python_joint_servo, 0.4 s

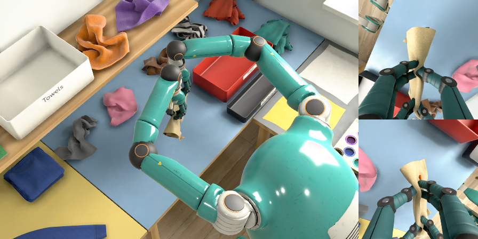R joints 117 47 -66 77 -86 100 25, 585 -95 175, -1 1 -100, -86 -52 0, 0, tips 0 -9 144, 12 7 145, -12 6 145. L joints 119 37 -65 82 -87 101 104, 530 -3 173, 0 0 -100, 85 52 0, 0, tips 0 5 144, 12 -8 146, -12 -7 145. Torso joints 365. Base. Camera -197 725 1614, 40 -41 -82, -76 -65 -4
right.servo_j([2.045, 0.825, -1.158, 1.341, -1.498, 1.753, 0.439])
right.gripper.move(0.000)
right.move_thumb(0.000, -0.009, 0.144)
right.move_index(0.012, 0.007, 0.145)
right.move_middle(-0.012, 0.006, 0.145)
left.servo_j([2.077, 0.646, -1.138, 1.439, -1.513, 1.759, 1.810])
left.gripper.move(0.000)
left.move_thumb(0.000, 0.005, 0.144)
left.move_index(0.012, -0.008, 0.146)
left.move_middle(-0.012, -0.007, 0.145)
torso.move(0.365)
base.move(0.000, 0.000, 0.000)

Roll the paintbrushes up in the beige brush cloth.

right.servo_j([2.061, 0.813, -1.156, 1.296, -1.501, 1.764, 0.353])
right.move_thumb(0.000, 0.000, 0.139)
right.move_index(0.012, 0.000, 0.142)
right.move_middle(-0.012, 0.000, 0.142)
left.servo_j([2.093, 0.633, -1.136, 1.414, -1.507, 1.768, 1.864])
left.move_thumb(0.000, -0.003, 0.139)
left.move_index(0.012, 0.000, 0.143)
left.move_middle(-0.012, -0.001, 0.142)
